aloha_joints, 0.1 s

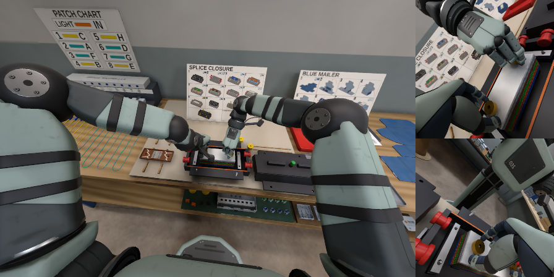R joints 120 0 27 68 -2 -84 -137, 481 -53 98, 0 0 -100, -94 35 0, 20, tips 13 17 104, 13 61 106, 5 36 62, -9 34 55. L joints 133 19 49 121 42 14 -12, 477 59 99, 0 0 -100, -95 31 0, 20, tips 12 -17 104, 13 -62 106, 5 -37 62, -8 -34 56. Torso joints 672. Base. Head 6 49. Camera 133 9 583, 65 7 -75, 10 -99 0
[2.314, 0.333, 0.862, 2.115, 0.733, 0.240, -0.207, 0.25, 0.012, -0.017, 0.104, 0.013, -0.062, 0.106, 0.005, -0.037, 0.062, -0.008, -0.034, 0.056, 2.092, -0.005, 0.471, 1.186, -0.041, -1.469, -2.384, 0.24, 0.013, 0.017, 0.104, 0.013, 0.061, 0.106, 0.005, 0.036, 0.062, -0.009, 0.034, 0.055, 0.672, 0.000, 0.000, 0.000, 0.103, 0.851]

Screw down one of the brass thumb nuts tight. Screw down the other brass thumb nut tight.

[2.315, 0.162, 0.920, 2.079, 0.978, 0.201, 0.278, 0.24, 0.013, -0.016, 0.104, 0.013, -0.061, 0.105, 0.005, -0.037, 0.062, -0.008, -0.034, 0.056, 2.084, -0.145, 0.345, 1.094, -0.188, -1.610, -2.572, 0.24, 0.013, 0.016, 0.104, 0.013, 0.061, 0.106, 0.005, 0.037, 0.062, -0.009, 0.033, 0.055, 0.673, 0.000, 0.000, 0.000, 0.103, 0.851]
